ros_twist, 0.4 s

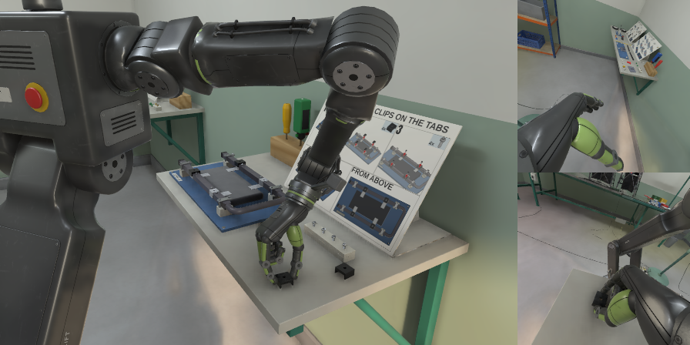R 59 -428 17, -24 -23 -94, -65 76 -1, 12, tips 15 28 125, 15 67 125, 6 43 74, -10 41 66, -21 40 59. L 331 480 369, 57 -50 -64, -45 -85 26, 96, tips 15 12 123, 21 -106 124, 4 -106 125, -13 -107 122, -28 -104 102. Base. Camera -515 -598 467, 87 33 -37, 36 -93 0

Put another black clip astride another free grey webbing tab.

right_twist: {linear: {x: 0.039, y: 0.049, z: 0.088}, angular: {x: 0.00, y: 0.00, z: 0.02}}
right_gripper: {position: 0.000}
right_thumb: {thumb_x: 0.002, thumb_y: 0.020, thumb_z: -0.006}
right_index: {index_x: 0.003, index_y: -0.016, index_z: -0.006}
right_middle: {middle_x: 0.000, middle_y: 0.000, middle_z: -0.009}
right_ring: {ring_x: 0.000, ring_y: 0.000, ring_z: -0.009}
right_little: {little_x: 0.002, little_y: 0.003, little_z: -0.009}
left_twist: {linear: {x: 0.000, y: 0.000, z: 0.000}, angular: {x: 0.00, y: 0.00, z: 0.00}}
left_gripper: {position: 0.096}
left_thumb: {thumb_x: 0.000, thumb_y: 0.000, thumb_z: 0.000}
left_index: {index_x: 0.000, index_y: 0.000, index_z: 0.000}
left_middle: {middle_x: 0.000, middle_y: 0.000, middle_z: 0.000}
left_ring: {ring_x: 0.000, ring_y: 0.000, ring_z: 0.000}
left_little: {little_x: 0.000, little_y: 0.000, little_z: 0.000}
cmd_vel: {linear: {x: 0.000, y: 0.000}, angular: {z: 0.000}}
